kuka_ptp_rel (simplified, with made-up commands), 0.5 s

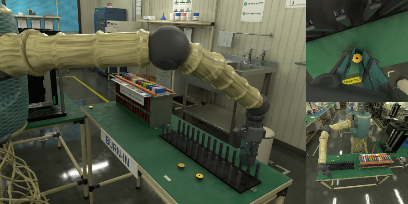R joints 105 54 35 59 -57 -60 -145, 808 -722 24, 0 0 -100, 68 73 0, 22. Torso joints 671. Base. Camera -84 -1080 538, 65 69 -32, 73 -68 4

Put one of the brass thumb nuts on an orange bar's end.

PTP_REL {A1 4.08, A2 1.23, A3 0.15, A4 2.08, A5 -2.09, A6 -3.03, A7 -0.65}
GRIP(1.8)
